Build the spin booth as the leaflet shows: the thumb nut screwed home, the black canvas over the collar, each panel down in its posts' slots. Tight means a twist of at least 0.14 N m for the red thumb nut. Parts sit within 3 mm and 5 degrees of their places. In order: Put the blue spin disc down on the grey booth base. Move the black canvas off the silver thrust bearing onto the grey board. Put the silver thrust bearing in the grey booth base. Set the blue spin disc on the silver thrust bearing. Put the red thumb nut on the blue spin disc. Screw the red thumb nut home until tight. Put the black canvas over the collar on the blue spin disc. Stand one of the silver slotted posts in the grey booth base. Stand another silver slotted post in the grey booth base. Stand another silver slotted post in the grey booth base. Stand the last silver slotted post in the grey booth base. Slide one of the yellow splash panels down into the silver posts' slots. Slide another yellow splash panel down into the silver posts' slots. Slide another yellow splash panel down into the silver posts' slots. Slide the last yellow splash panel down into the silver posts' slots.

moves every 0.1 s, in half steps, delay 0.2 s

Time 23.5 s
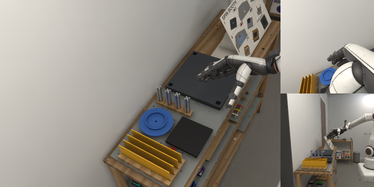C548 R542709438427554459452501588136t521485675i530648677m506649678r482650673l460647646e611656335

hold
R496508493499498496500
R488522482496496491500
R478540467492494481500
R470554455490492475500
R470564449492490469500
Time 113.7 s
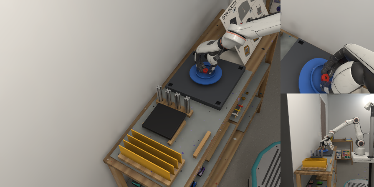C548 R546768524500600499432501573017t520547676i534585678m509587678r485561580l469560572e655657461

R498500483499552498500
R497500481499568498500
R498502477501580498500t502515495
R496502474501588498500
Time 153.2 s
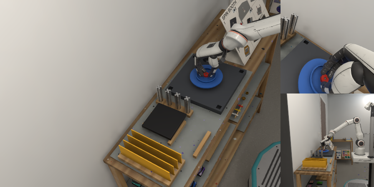C548 R546768518500600499422501563016t518546676i535583678m508583678r486561580l469560572e657656459

R502510494501534498500
R502510494501546498500t508515496i497490497
R502510494499566496500
R500510494499580496500
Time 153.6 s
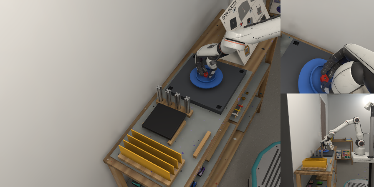C548 R546768518500600499440501580016t518546676i535583678m508584678r485561580l469560572e655657459

R500512494501588496500t504515496i498490497
R499512496501594496500
R499512496499596496500
R499512496497598495500
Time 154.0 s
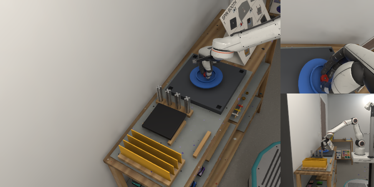C548 R546768518500600500493500600016t519546676i534583678m508584678r485561580l469560572e644660459

R499512498497600495500
R499512498497600495500
R499512498497602497500
R498512499497604497500
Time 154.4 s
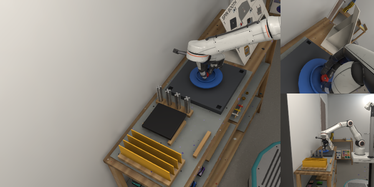C548 R545768518500600501562499578016t518547676i535583678m508584678r485561580l469560572e624670464

R498512499496588499500
R499512498496546499500
R501512498496514499500
hold
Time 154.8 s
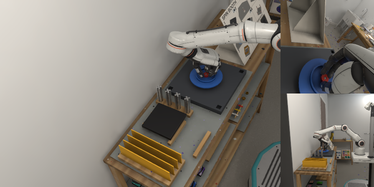C548 R545768518501600501599499517016t518547676i535584679m508585678r485561580l469560572e609685473

hold
R501506498t503508498i498494498m500495498
R501502498t500501500i500499500m500499500
Rt500499500i500501500m500501500
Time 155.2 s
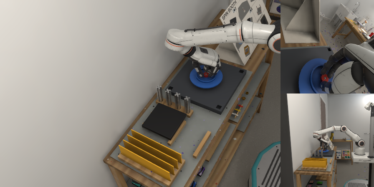C548 R545768518502600500599498511016t518547676i535584679m508585678r485561580l469560572e608686474

R501502498t500498500i500501500m500501500
Rt500498500i500502500m500502500
Rt500497500i500502500m500502500
Rt501491500i500510499m500507499r500499502l501498503
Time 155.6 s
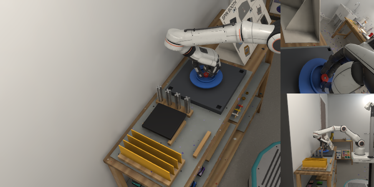C548 R545768518502600500599498511019t518546676i535586679m508587679r485561580l469560572e607687474

R502502499499494502500t503488501i500511499m500509499r501495505l500498504
R502502499499458502500t504489501i499511499m501507499r500497508l501497508
R504500499498418501500t503491501i498507500m501502500r500499505l500499505
R503500497500398500500t502494500i498504500r500500504
R503500497500396500500t500501500i499500500r500500507l501499505
